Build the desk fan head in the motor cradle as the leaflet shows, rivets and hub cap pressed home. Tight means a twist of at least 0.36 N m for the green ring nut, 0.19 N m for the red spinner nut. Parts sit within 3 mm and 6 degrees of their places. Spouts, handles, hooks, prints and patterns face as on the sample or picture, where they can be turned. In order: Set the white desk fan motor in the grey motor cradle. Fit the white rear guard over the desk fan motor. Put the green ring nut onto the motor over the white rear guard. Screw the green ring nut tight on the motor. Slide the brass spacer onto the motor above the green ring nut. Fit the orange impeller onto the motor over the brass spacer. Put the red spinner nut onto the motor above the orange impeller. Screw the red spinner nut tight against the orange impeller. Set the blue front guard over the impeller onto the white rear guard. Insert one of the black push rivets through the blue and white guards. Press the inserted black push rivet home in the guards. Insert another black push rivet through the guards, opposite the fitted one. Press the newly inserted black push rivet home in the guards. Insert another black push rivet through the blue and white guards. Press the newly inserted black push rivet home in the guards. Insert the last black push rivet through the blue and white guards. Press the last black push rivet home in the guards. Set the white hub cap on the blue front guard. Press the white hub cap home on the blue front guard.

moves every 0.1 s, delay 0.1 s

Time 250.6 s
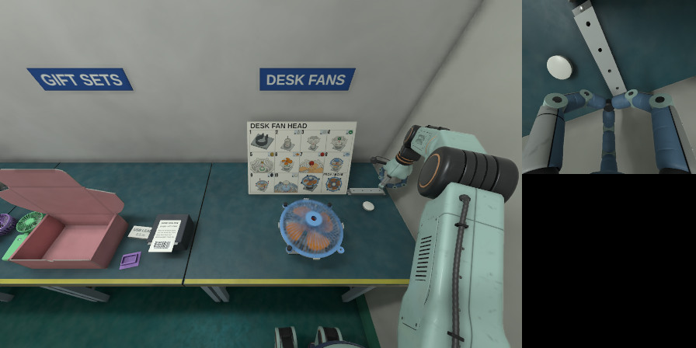C548 R634655380500600501578499562010t500486632i512506632m489506632e594560309

R465479463499473500500
R460485460499472500500
R458489458499472501500
R458491458499472501500
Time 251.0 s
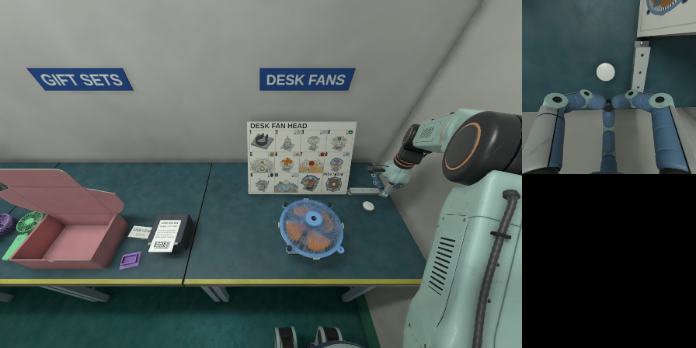C548 R619645364501600501548499588010t500486632i512506632m489506632e584537298

R457492457499471501500
R458492458500472501500
R458492458500472500500
R458492458499472500500
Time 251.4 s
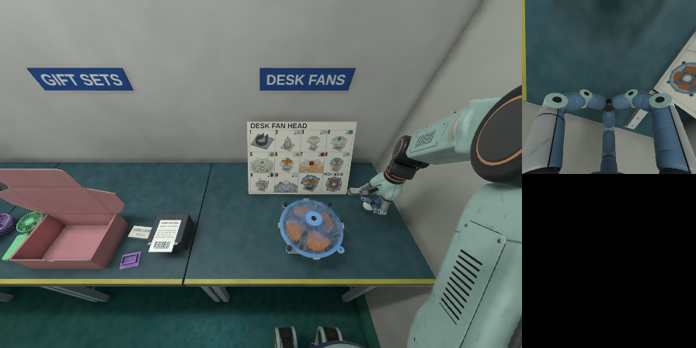C548 R601641346500600502507498600010t500486632i512506632m489506632e573522285

R458492458499472501500
R458492458499472501500
R458492458499472500500
R461494461499474500500i494495496
